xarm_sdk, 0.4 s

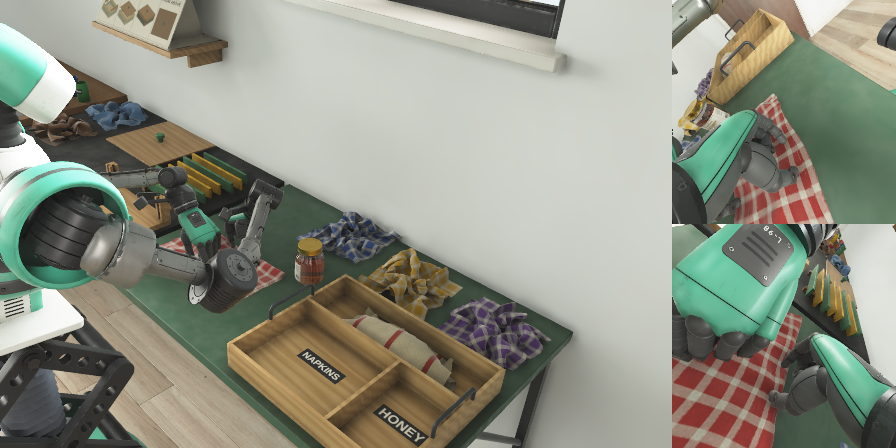R 533 11 15, 1 -1 -100, 5 100 -1, 24, tips 15 20 124, 15 74 126, 7 43 74, -10 40 66, -21 39 59. L 414 13 16, 0 0 -100, -1 100 0, 24, tips 15 -20 124, 15 -74 125, 6 -43 74, -10 -40 66, -21 -40 59. Base. Camera -244 -1051 888, 62 58 -52, 70 -71 5
right.set_servo_cartesian([533.2, 11.2, 15.4, -179.7, 0.5, 177.1])
right.set_gripper_position(213)
right.move_thumb(15.1, 19.5, 124.4)
right.move_index(14.8, 73.7, 125.7)
right.move_middle(6.7, 43.3, 74.1)
right.move_ring(-9.7, 39.8, 66.5)
right.move_little(-21.0, 39.2, 59.2)
left.set_servo_cartesian([413.9, 12.6, 15.7, -179.8, -0.2, -179.7])
left.set_gripper_position(210)
left.move_thumb(14.7, -19.9, 124.0)
left.move_index(15.1, -74.0, 125.4)
left.move_middle(6.1, -43.3, 74.1)
left.move_ring(-9.9, -40.5, 65.8)
left.move_little(-21.1, -39.6, 59.4)
base.move(0.0, 0.0, 0.0)

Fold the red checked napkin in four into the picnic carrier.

right.set_servo_cartesian([533.3, 11.3, 11.0, -179.6, 0.5, 177.1])
right.set_gripper_position(215)
right.move_thumb(15.0, 19.2, 124.4)
right.move_index(14.8, 74.0, 125.8)
right.move_middle(6.6, 43.3, 74.2)
right.move_little(-21.7, 38.9, 59.3)
left.set_servo_cartesian([414.0, 13.2, 10.9, -179.9, -0.3, -179.7])
left.move_thumb(15.6, -19.4, 124.9)
left.move_index(15.0, -73.7, 125.3)
left.move_middle(6.0, -43.4, 73.8)
left.move_ring(-9.9, -40.5, 65.6)
left.move_little(-20.8, -39.6, 59.5)
